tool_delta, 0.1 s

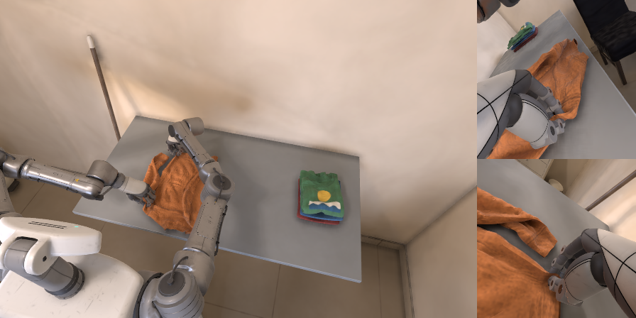R -277 1089 883, 4 100 -2, -92 5 39, 0, tips 19 50 129, 24 64 133, 6 61 133, -11 63 131. L -382 1089 612, 9 100 -1, -99 9 5, 0, tips 18 -48 130, 24 -64 134, 6 -62 133, -11 -63 131. Base. Camera 1104, 1 79 62, 100 -1 0

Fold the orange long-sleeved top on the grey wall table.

R500497504501500500500t501520490i498484494m500494498r500498500 L499498503500500500501t502479490i499516495m500505499r500502500 B500500500
